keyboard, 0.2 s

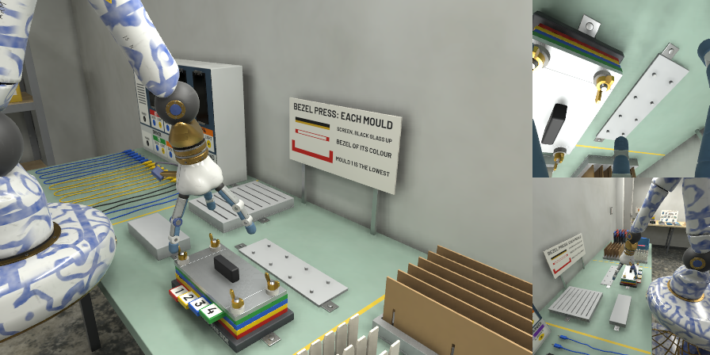R -114 368 716, 16 98 13, 76 -20 61, 142, tips 0 -88 144, 70 40 147, -71 41 146. Base. Camera 473, -1 35 94, 100 2 0

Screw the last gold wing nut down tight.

> thumb 0 2 1
